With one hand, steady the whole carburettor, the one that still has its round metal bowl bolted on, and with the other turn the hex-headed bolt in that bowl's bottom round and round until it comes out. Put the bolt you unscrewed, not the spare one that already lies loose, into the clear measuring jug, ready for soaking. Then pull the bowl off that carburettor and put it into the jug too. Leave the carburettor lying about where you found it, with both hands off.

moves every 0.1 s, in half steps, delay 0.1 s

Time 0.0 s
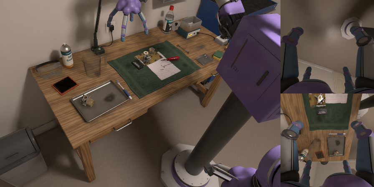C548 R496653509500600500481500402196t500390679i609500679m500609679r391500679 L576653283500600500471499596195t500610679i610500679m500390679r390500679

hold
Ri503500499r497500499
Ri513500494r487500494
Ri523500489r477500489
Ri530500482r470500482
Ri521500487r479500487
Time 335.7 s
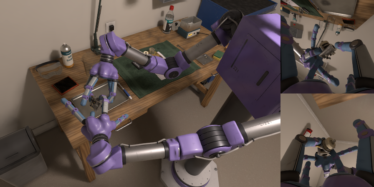C548 R470681394487572432590480461042t500462677i615500677m499524679r385500677 L469679385480519596459588474076t500548679i645500659m500452679r357500660

Rm499468480 L543476420r498500498
R500500502502502500500 L558472431
R493510516502512491500 L570468449
R482522531504526483500 L580468465
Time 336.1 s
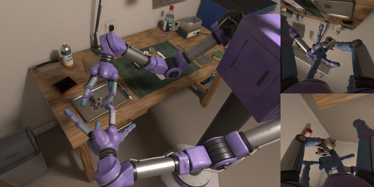C548 R469681395486572432589479460042t500462677i615500677m500524679r385500677 L479674369479519596459588474076t500548679i645500659m500452679r354500657

R472536549504542472500 L577470478
R467544561505552468500 L566474485
R462548566507556466500 L551480488
R462548566507558466500 L537486492
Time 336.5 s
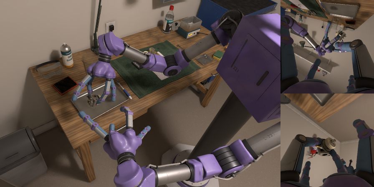C548 R463689406482578440566465434042t500462677i615500677m500524679r385500677 L494668364479519596459587474076t500548679i645500659m500452679r354500657

R462548566505560468500 L525490494
R462548568504560472500 L516494496
R462546568504562474500 L508496498
R464548566502562475500m500469480
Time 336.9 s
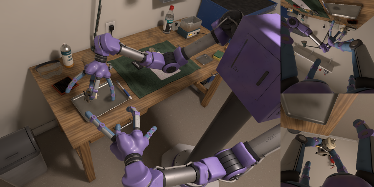C548 R455700421477584451522456413042t500462677i615500677m500524679r385500677 L499666362479519596459588474076t500548679i645500659m500452679r354500657

R463548564501562477500
R463552564501560479500
R468560557502554483500
R473568545501546487500
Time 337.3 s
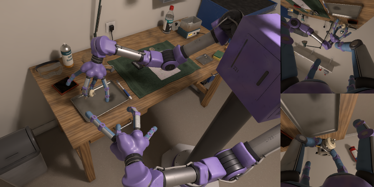C548 R447711435473589464474457414042t500462677i615500677m501524679r385500677 L499666362480518596459588475076t500548679i645500659m500452679r354500657

R484568528501530494500
R491562516502516498500
R497550507500508500500
R500540500
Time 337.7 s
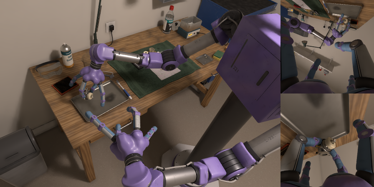C548 R443725441471591469455459421042t500462677i615500677m501524679r385500677 L499666362480518596459588475076t500548679i645500659m500452679r354500657

R500528500
R500516498
hold
hold
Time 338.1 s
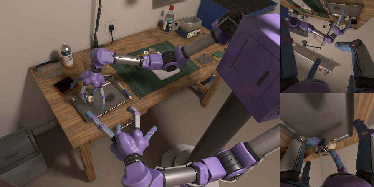C548 R443731441471591469455459421042t500462677i615500677m501524679r385500677 L499666362480518596459588475076t500548679i645500659m500452679r354500657

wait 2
R500500502
R500504502
R500508500
R500512500
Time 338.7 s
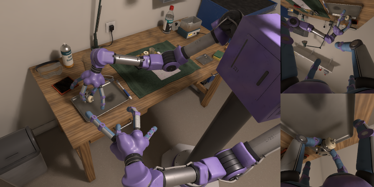C548 R443731441470591469455459421042t500462677i615500677m501524679r385500677 L499666362480518596459588475076t500548679i645500659m500452679r354500657

R500512500
R500510500
R500510500
R500510500
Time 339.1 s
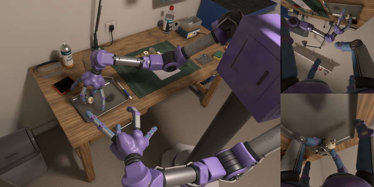C548 R443734441471591469455459421042t500462677i615500677m501524679r385500677 L499666362480518596459588475076t500548679i645500659m500452679r354500657

R502512500
R502510500
R500510500
R500508500
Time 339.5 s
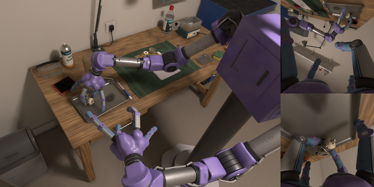C548 R444736441470591469455459421042t500462677i615500677m501524679r385500677 L499666362480518596459588475076t500548679i645500659m500452679r354500657

R500508500
hold
hold
Rt500515494m498476487
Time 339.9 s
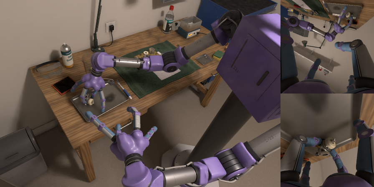C548 R443737441470590469455458421042t500462677i615500677m501524679r385500677 L499666362480518596459588475076t500548679i645500659m500452679r354500657

Rt500505498m499492496
Rt500499500m500501500
Rt500497500m500503500
Rt500495500m500504500
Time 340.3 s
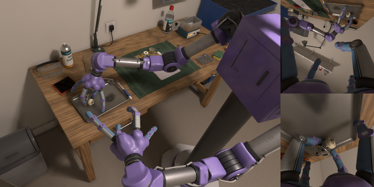C548 R444737441470590469455459421046t500461678i615500677m501526679r385500677 L499666362480518596459588475076t500548679i645500659m500452679r354500657

Rt500483500i514500493m499524499r486500493
Rt500485501i521500489m499522500r479500489
Rt500494501m499515500r483500490
Rt500503501i515500490r484500489
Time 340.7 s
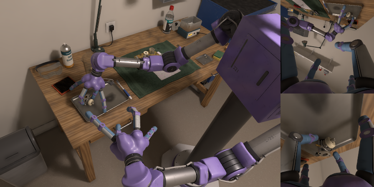C548 R443737441470590469455459421081t500446678i631500669m500546679r368500669 L499666362480518596459588475076t500548679i645500659m500452679r354500657

Rt500505501i511500491r489500491
Rt500504500i508500493r492500493
Rt500503500i504500496r496500496
Ri503500497r495500496
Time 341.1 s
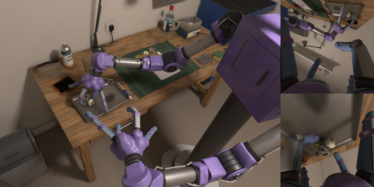C548 R443738441470591469455459421077t500451679i641500662m500548679r359500662 L499666362480518596459588475076t500548679i645500659m500452679r354500657

hold
R502498500t500488500i503500497m500512500r496500496
R502496502i506500494
R505492505r499500499
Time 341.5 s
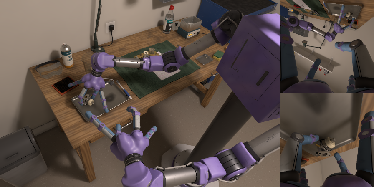C548 R444737441470590469455459421089t500446679i639500664m500554679r355500658 L499666362480518596459588475076t500548679i645500659m500452679r354500657

R510486510t500496500
R515476511t500499500
R517466511
R518452514
